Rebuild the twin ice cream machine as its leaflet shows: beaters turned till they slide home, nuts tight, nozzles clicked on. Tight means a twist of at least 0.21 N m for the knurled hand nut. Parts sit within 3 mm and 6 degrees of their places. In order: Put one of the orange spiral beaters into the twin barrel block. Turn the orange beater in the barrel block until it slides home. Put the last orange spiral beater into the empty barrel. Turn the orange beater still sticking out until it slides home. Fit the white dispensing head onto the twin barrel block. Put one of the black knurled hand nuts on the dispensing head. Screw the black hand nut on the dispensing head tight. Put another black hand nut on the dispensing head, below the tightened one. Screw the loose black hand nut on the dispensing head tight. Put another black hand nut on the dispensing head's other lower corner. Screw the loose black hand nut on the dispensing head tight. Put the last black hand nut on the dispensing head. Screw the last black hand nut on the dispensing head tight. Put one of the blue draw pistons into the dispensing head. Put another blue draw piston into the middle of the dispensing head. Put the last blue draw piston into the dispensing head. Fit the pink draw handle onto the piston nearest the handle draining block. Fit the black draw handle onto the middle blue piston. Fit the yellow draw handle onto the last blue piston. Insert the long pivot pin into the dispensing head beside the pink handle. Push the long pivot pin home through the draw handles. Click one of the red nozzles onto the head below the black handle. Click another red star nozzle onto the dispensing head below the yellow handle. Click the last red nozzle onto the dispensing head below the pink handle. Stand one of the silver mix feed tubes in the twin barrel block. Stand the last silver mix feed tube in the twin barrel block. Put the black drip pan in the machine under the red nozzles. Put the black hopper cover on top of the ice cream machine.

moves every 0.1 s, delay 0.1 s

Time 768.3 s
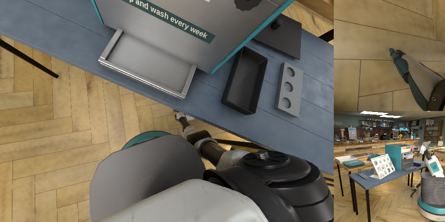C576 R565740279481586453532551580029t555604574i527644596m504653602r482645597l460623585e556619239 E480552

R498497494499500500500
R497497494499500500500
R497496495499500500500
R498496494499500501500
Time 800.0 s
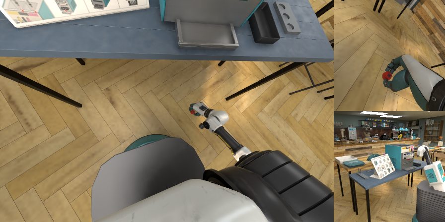C573 R573686299502600501442500581023t515528625i524566625m506566625r490543556l478542551e604596214 E480552

R499469499e498477496
R500472499e496480496
R500476500500500500500e494482497
R500476500e494482497
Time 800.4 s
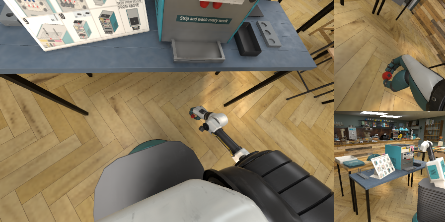C570 R570690307502600501441500581023t515528625i524566625m506566625r490543556l478542551e600601220 E480552

R500476499e494481497
R500475499e494480497
R500476499e493481498
R500476500e494481498
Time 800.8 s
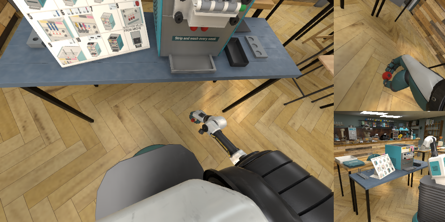C567 R568694314501600501440500580023t515528625i524566625m506566625r490543556l478542551e596607227 E480552

R500475499e496480498
R499476499e496480498
R499477499e495481498
R499476499e496480499
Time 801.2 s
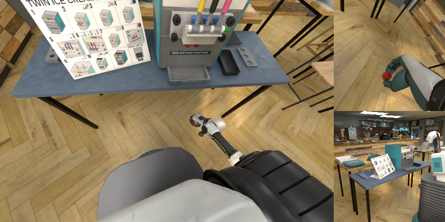C564 R565697321501600501440500580023t515528625i524566625m506566625r490543556l478542551e592611232 E480552

R500476499e496480499
R500477499e496479499
R500476499e496479499
R500476499e497479499
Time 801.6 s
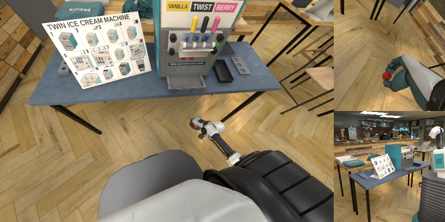C561 R563700326501600501440500580023t515528625i524566625m506566625r490543556l478542551e588615237 E480552

R500477499e497479499
R500476499e497479499
R500476499e497478499
R500475498e498478499
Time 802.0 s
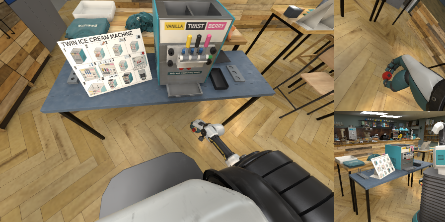C559 R561702331501600501440500580023t515528625i524566625m506566625r490543556l478542551e585617242 E480552

R500476498499500499500e498479500
R500478498e497480500
R499479499e497480501
R499480499e496480501
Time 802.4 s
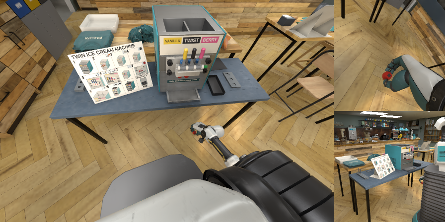C557 R560703335502600500439501580023t515528625i524566625m506566625r490543556l478542551e583619245 E480552

R500484499e495481502
R500489499e496487502
Re499493502
hold
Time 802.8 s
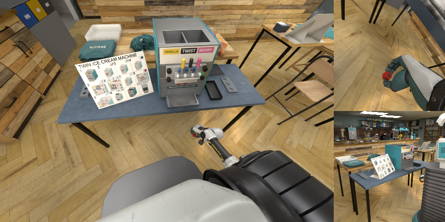C556 R559707337502600500439501580023t515528625i524566625m506566625r490543556l478542551e580621249 E480552

hold
hold
hold
R501487503501500499500t501508498i499495499m501498500
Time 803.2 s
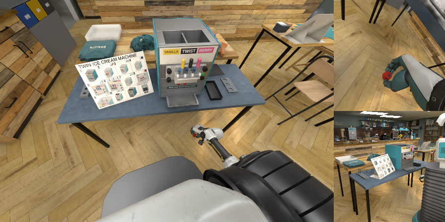C556 R559706337502600500439501580023t515528625i524566625m506566625r490543556l478542551e580621248 E480552

R504475506503500499500
R507460511505500498500
R509451514506500498500
R509445517506500497500
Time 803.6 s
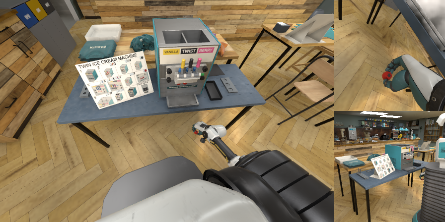C556 R561693341504600506439498580023t515528624i524566626m507567625r490543556l478542551e588616247 E480552

R510444518507501497500
R510445517507501497500
R510445517507500497500
R509447520505500497500
